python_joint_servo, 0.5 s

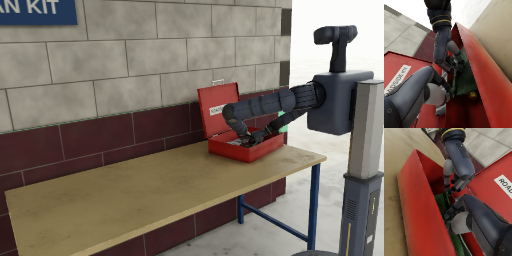R joints 71 27 -110 80 20 -10 52, 603 -16 45, 28 17 -94, 51 80 30, 0, tips 15 39 124, 16 57 125, 6 43 74, -10 41 66, -21 39 60. L joints 74 35 -111 86 1 -9 54, 615 63 75, 48 -10 -87, -33 90 -29, 0, tips 15 -37 125, 17 -52 126, 7 -45 63, -10 -43 56, -22 -42 51. Torso joints 782. Base. Camera -775 1375 697, 80 -54 -25, -56 -82 -4
right.servo_j([1.245, 0.477, -1.915, 1.395, 0.351, -0.171, 0.907])
right.gripper.move(0.000)
right.move_thumb(0.015, 0.039, 0.124)
right.move_index(0.016, 0.057, 0.125)
right.move_middle(0.006, 0.043, 0.074)
right.move_ring(-0.010, 0.041, 0.066)
right.move_little(-0.021, 0.039, 0.060)
left.servo_j([1.297, 0.603, -1.933, 1.504, 0.012, -0.161, 0.948])
left.gripper.move(0.000)
left.move_thumb(0.015, -0.037, 0.125)
left.move_index(0.017, -0.052, 0.126)
left.move_middle(0.007, -0.045, 0.063)
left.move_ring(-0.010, -0.043, 0.056)
left.move_little(-0.022, -0.042, 0.051)
torso.move(0.782)
base.move(0.000, 0.000, 0.000)

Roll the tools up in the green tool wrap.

right.servo_j([1.248, 0.472, -1.922, 1.376, 0.357, -0.156, 0.906])
right.move_thumb(0.015, 0.036, 0.125)
right.move_index(0.016, 0.056, 0.125)
right.move_middle(0.006, 0.043, 0.075)
right.move_little(-0.021, 0.038, 0.059)
left.servo_j([1.333, 0.600, -1.986, 1.505, 0.062, -0.113, 0.968])
left.move_thumb(0.017, -0.058, 0.117)
left.move_index(0.020, -0.032, 0.117)
left.move_ring(-0.010, -0.044, 0.055)
left.move_little(-0.021, -0.041, 0.052)
